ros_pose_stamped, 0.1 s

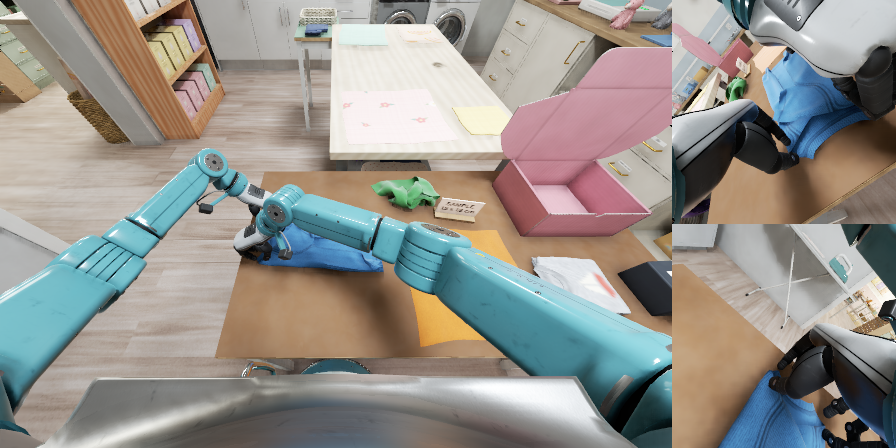R 413 204 827, 0 0 -100, 0 100 0, 7, tips 15 31 124, 15 62 125, 6 44 74. L 529 190 827, 0 0 -100, 0 100 0, 6, tips 15 -31 125, 16 -62 125, 6 -44 74. Base. Head 0 54. Camera 137 0 1365, 58 0 -81, 0 -100 0
right_pose: {position: {x: 0.4130, y: 0.2041, z: 0.8270}, orientation: {x: -0.001, y: -1.000, z: -0.001, w: 0.000}}
right_gripper: {position: 0.0069}
right_thumb: {thumb_x: 0.0152, thumb_y: 0.0311, thumb_z: 0.1241}
right_index: {index_x: 0.0153, index_y: 0.0622, index_z: 0.1255}
right_middle: {middle_x: 0.0063, middle_y: 0.0436, middle_z: 0.0744}
left_pose: {position: {x: 0.5293, y: 0.1899, z: 0.8272}, orientation: {x: 0.002, y: 1.000, z: 0.001, w: 0.001}}
left_gripper: {position: 0.0065}
left_thumb: {thumb_x: 0.0150, thumb_y: -0.0313, thumb_z: 0.1245}
left_index: {index_x: 0.0155, index_y: -0.0618, index_z: 0.1252}
left_middle: {middle_x: 0.0064, middle_y: -0.0438, middle_z: 0.0741}
base: {forward: 0.0000, left: 0.0000, turn_left: 0.000}
head: {pan: -0.001, tilt: 0.949}

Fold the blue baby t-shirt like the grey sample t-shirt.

right_pose: {position: {x: 0.4141, y: 0.2025, z: 0.8214}, orientation: {x: -0.001, y: -1.000, z: -0.001, w: 0.000}}
right_gripper: {position: 0.0068}
right_thumb: {thumb_x: 0.0153, thumb_y: 0.0308, thumb_z: 0.1241}
right_index: {index_x: 0.0157, index_y: 0.0624, index_z: 0.1250}
right_middle: {middle_x: 0.0063, middle_y: 0.0436, middle_z: 0.0745}
left_pose: {position: {x: 0.5294, y: 0.1900, z: 0.8222}, orientation: {x: 0.002, y: 1.000, z: 0.001, w: 0.001}}
left_gripper: {position: 0.0066}
left_thumb: {thumb_x: 0.0145, thumb_y: -0.0314, thumb_z: 0.1247}
left_index: {index_x: 0.0148, index_y: -0.0622, index_z: 0.1254}
left_middle: {middle_x: 0.0063, middle_y: -0.0433, middle_z: 0.0745}
base: {forward: -0.0001, left: -0.0001, turn_left: 0.000}
